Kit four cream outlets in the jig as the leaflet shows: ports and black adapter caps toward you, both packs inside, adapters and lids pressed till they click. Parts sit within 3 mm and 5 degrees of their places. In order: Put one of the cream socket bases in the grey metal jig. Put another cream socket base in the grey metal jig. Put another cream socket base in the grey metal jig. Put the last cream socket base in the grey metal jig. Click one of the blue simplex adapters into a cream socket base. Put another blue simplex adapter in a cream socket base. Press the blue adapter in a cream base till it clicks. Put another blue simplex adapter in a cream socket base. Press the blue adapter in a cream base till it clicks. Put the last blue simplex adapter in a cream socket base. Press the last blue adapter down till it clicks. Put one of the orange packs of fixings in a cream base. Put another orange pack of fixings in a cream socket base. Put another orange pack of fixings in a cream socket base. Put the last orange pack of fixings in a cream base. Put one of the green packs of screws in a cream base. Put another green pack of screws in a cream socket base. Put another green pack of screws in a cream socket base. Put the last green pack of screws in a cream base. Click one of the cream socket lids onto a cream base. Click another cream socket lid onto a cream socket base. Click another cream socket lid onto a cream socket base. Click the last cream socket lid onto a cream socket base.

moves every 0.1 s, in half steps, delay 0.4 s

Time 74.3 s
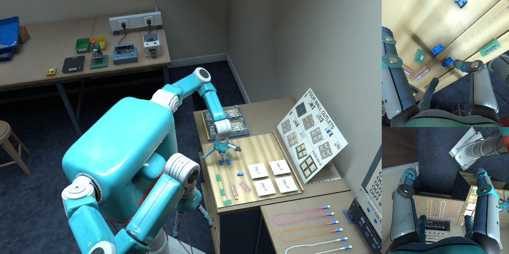C544 R483714379499600500546500589126t500427623i572500623m500572623r428500623e437693333 L518820528499600505508505400043t500528623i599500606m500472623r400500605e494739588

L492502500501574504500
L494504500501574504500
L494504500501574504500
L494504500500576506500
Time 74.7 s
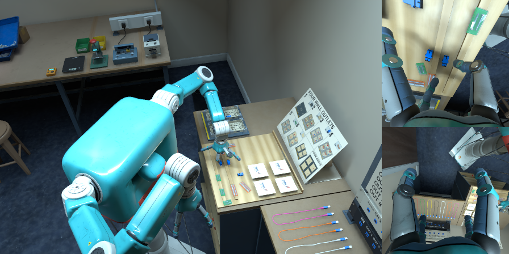C544 R483714379499600500546500589126t500427623i572500623m500572623r428500623e437693333 L517820527499600507459506409043t500528623i599500606m500472623r400500605e496738587

L497504500500572506500
L499504501501560504500
L500502500501542504500
L500500500500522503500
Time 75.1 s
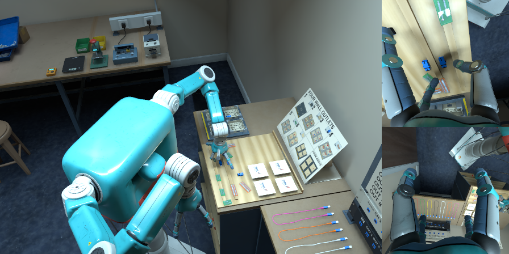C544 R483714379499600500546500589126t500427623i572500623m500572623r428500623e437693333 L516822527500600508412503452043t500528623i599500606m500472623r400500605e499736585

L497498500
hold
hold
Le494508503
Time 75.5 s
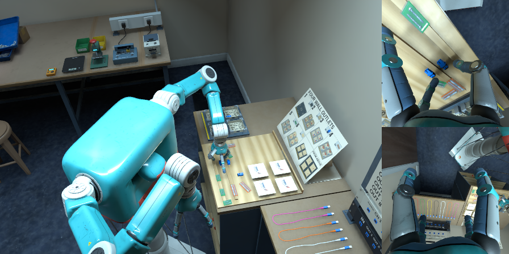C544 R483714379499600500546500589126t500427623i572500623m500572623r428500623e437693333 L516823527499600509402501482043t500528623i599500606m500472623r400500605e500735584

Le484520506
Le474532507
Le467540508
L500498500e463546507
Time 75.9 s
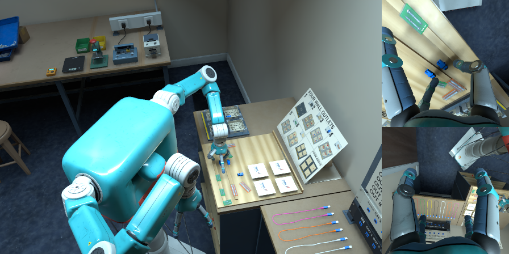C544 R483714379499600500546500589126t500427623i572500623m500572623r428500623e437693333 L516823527499600509401501483043t500528623i599500606m500472623r400500605e500736585

Le463546504
Le460548501
L500498503e465542500
Le480524499
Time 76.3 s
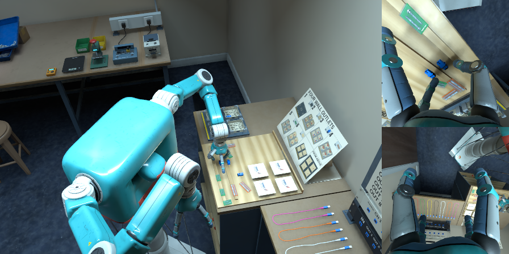C544 R483714379499600500546500589126t500427623i572500623m500572623r428500623e437693333 L515823527499600509401500483043t500528623i599500606m500472623r400500605e495741586

hold
hold
Lt500493500m500507500
Lt500487500m500508501
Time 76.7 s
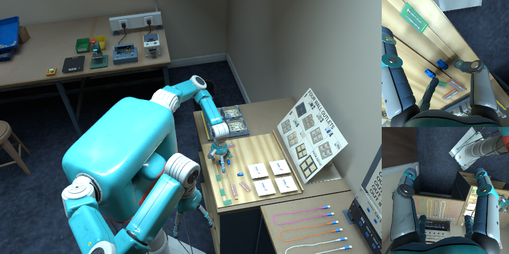C544 R483714379499600500546500589126t500427623i572500623m500572623r428500623e437693333 L515823527499600509401500483043t500528623i599500606m500472623r400500605e487752587

Lt500488500m500508501
Lm500509499
hold
hold
hold
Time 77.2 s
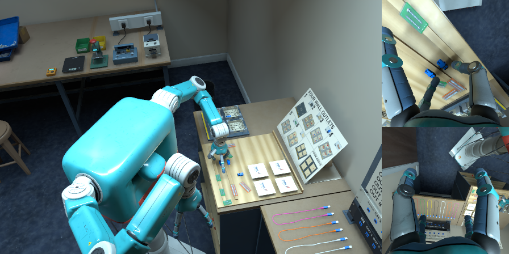C544 R483714379499600500546500589126t500427623i572500623m500572623r428500623e437693333 L516823527499600509401500483029t500520623i599500606m500477624r400500605e487752587

hold
hold
L507504493501502499500r498500498
L513510488500504497500
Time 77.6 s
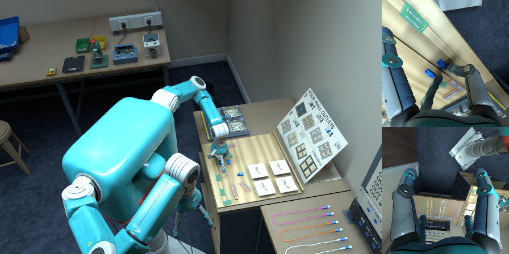C544 R483714379499600500546500589126t500427623i572500623m500572623r428500623e437693333 L516823527499600509401500483017t500515623i599500606m500484623r400500605e487752587

L509518492
L501522499
L499522501
L499520501
L500512500
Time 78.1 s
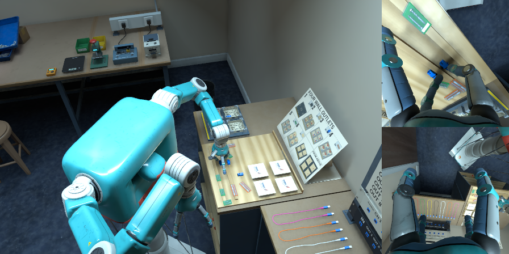C544 R483714379499600500546500589126t500427623i572500623m500572623r428500623e437693333 L517824526500600509401501485017t500515623i599500606m500484623r399500604e488754585

L499506501
hold
hold
L499498499
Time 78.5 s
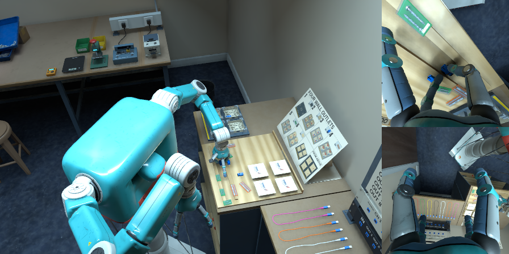C544 R483714379499600500546500589126t500427623i572500623m500572623r428500623e437693333 L518830526500600509401501485017t500515623i599500606m500484623r398500603e487757584

hold
Lt500496500i498500502m500504500r505500505
Lt500495500m500505500
Lt500495500i498500502m500505500
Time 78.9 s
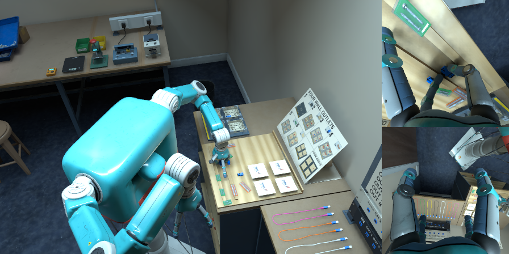C544 R483714379499600500546500589126t500427623i572500623m500572623r428500623e437693333 L518830526500600509401501485017t500515623i599500606m500484623r398500603e487757584

Lt500495500m500505500r502500502
Lt500495500m500505500
Lt500499499m500502499
Lt500496497i498500502m500508496r502500502
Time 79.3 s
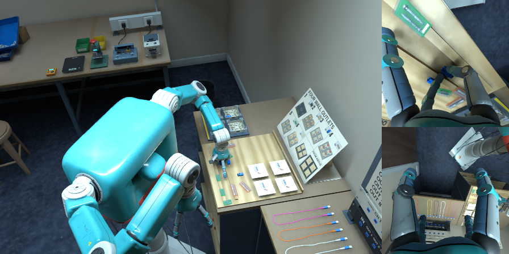C544 R483714379499600500546500589126t500427623i572500623m500572623r428500623e437693333 L518830526500600509401501485009t500511623i597500608m500488623r403500607e487757584

Lt500495496i496500503m500509494r503500503
Lt500493497i495500504m500510495r504500504
Lt500494497i495500504m500509495r505500504
Lt500493497i495500504m500510495r505500504
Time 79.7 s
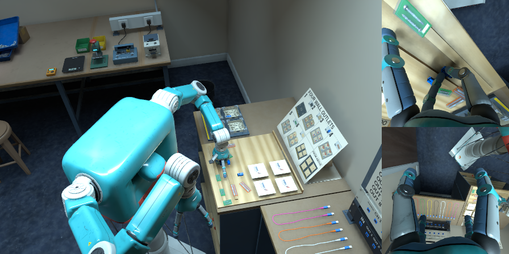C544 R483714379499600500546500589126t500427623i572500623m500572623r428500623e437693333 L518830525500600509401502485005t500509623i596500608m500490624r403500608e487757584

Lt500493496i495500504m500512493r505500504
Lt500492495i494500504m500513492r505500504
L499496501t500491494i494500504m500514491
L499478501t500490494i494500504m500515490
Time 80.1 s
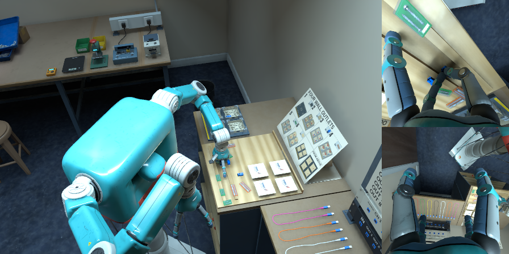C544 R483714379499600500546500589126t500427623i572500623m500572623r428500623e437693333 L518830525500600509401502485000t500506622i590500613m500493622r409500613e487757584

L503458503500498500500i494500503r502500501
L522456518500484500500i494500503m500515491
L542464535500466500500
L555470558500448500500i496500502r503500502e492470518
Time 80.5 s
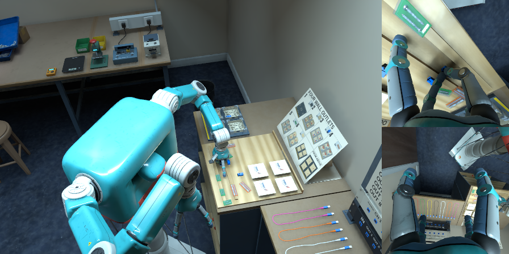C544 R483714379499600500546500589126t500427623i572500623m500572623r428500623e437693333 L517828525500600509401501485000t500506622i584500618m500493622r413500616e487756584

L560472578500434497500r505500503e480468523
L549478593499426496500e469468525
L539482602497426494500e459470526
L530490608498426491500e452478525
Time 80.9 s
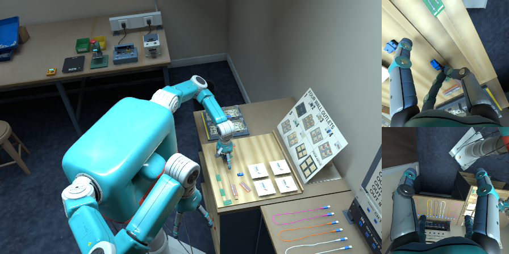C544 R483714379499600500546500589126t500427623i572500623m500572623r428500623e437693333 L526820533498600508408501462000t500506622i578500621m500493622r415500617e488749587

L525494607499426490500e451486520
L519498607496426490500e450496516
L516502607495426488500e453506511
L512506597494426487500
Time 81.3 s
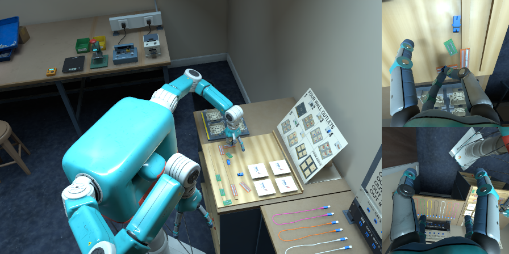C544 R483714379499600500546500589126t500427623i572500623m500572623r428500623e437693333 L534817551498600505437503423000t500506622i576500621m500493622r420500620e482744592

L510512583492430485500
L507520558494444487500
L504522537495458491500
L502514517497478494500
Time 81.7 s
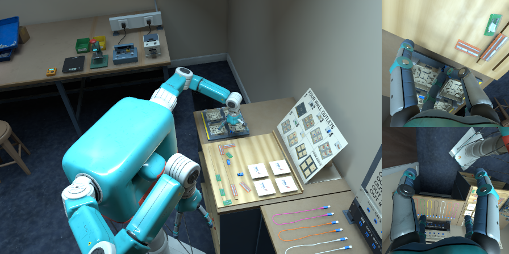C544 R483714379499600500546500589126t500427623i572500623m500572623r428500623e437693333 L539817577505600501496501400000t500506622i576500622m500493622r420500620e469744595

hold
hold
hold
hold
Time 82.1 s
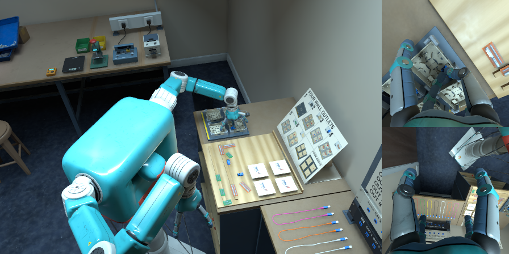C544 R483714379499600500546500589126t500427623i572500623m500572623r428500623e437693333 L541822586512599499528496404000t500506622i576500622m500493622r420500620e465748595

L497504500
L497510500500500503500
L497510500
L496506501
L497504503
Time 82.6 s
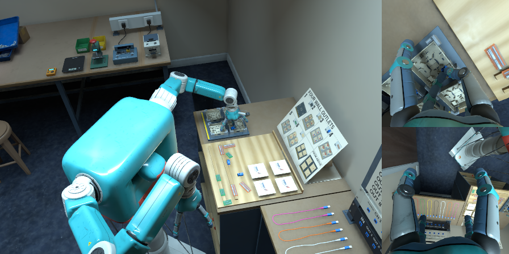C544 R483714379499600500546500589126t500427623i572500623m500572623r428500623e437693333 L541822586513599500528496404000t500506622i576500622m500493622r420500620e464748595

L497500503500502500500
L497500500501512499500
L497500497503520500500
L499500496504518502500
